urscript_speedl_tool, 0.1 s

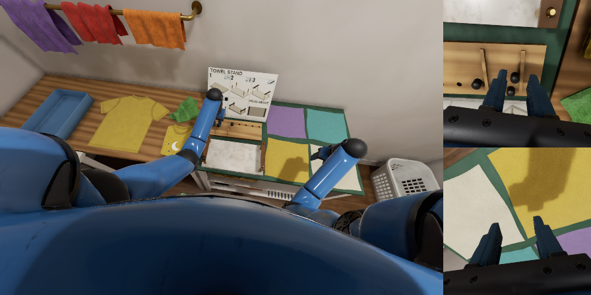R 489 697 269, 8 98 18, -92 0 40, 50. L -29 725 513, 1 100 5, -96 0 28, 32. Base. Head 8 64. Camera 824, 0 90 44, 100 0 0

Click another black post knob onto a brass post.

speedl(in_tool([0.000, 0.000, 0.000, 0.00, 0.00, 0.00]), a=5) # right
rq_move(121) # right
speedl(in_tool([-0.090, 0.005, 0.096, 0.00, 0.00, 0.00]), a=5) # left
rq_move(167) # left
set_base([0.000, 0.000, 0.00])
set_head([0.00, 0.00])
